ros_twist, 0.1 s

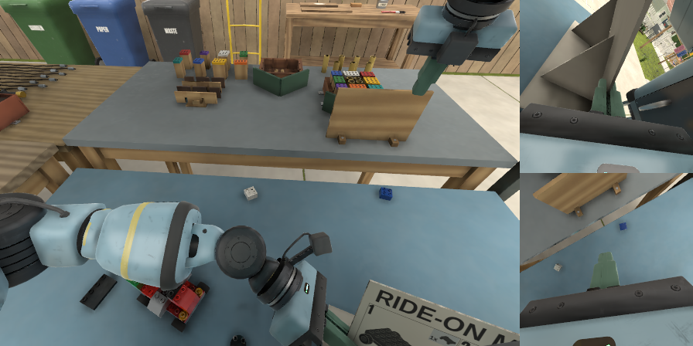R 563 -350 1111, 26 -13 -96, -44 -90 0, 0. L 224 -146 907, -62 -70 -36, -76 41 50, 3. Base. Head -7 46. Camera 199 -9 1297, 69 -8 -72, -12 -99 0

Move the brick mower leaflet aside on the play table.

right_twist: {linear: {x: 0.000, y: 0.000, z: 0.000}, angular: {x: 0.00, y: 0.00, z: 0.00}}
right_gripper: {position: 0.001}
left_twist: {linear: {x: 0.000, y: 0.000, z: 0.000}, angular: {x: 0.00, y: 0.00, z: 0.00}}
left_gripper: {position: 0.000}
cmd_vel: {linear: {x: 0.000, y: 0.000}, angular: {z: 0.00}}
head: {pan: 0.00, tilt: 0.00}
